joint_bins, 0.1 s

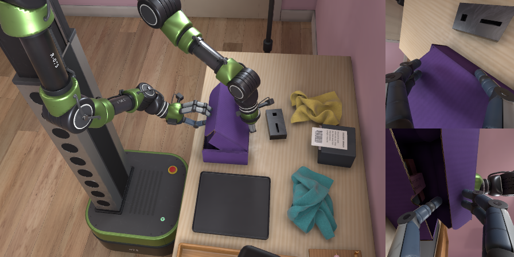R joints -69 -11 68 -59 -55 106, 386 -15 126, 100 -4 -3, 4 0 100, 36, tips 0 -23 145, 12 31 146, -12 29 146. L joints -32 24 47 -2 -61 142, 517 26 106, -8 55 -83, 36 -76 -54, 103, tips 0 59 146, 12 -62 147, -12 -62 146. Torso joints 838. Base. Camera 546 -830 1175, -16 58 -80, 99 15 -9

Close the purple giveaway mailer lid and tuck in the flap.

134 126 137 149 127 107 68 128 128 128 128 127 128 128 128 128 129 126 130 129 129 129 211 128 129 128 128 128 128 128 128 128 128 128 128 128
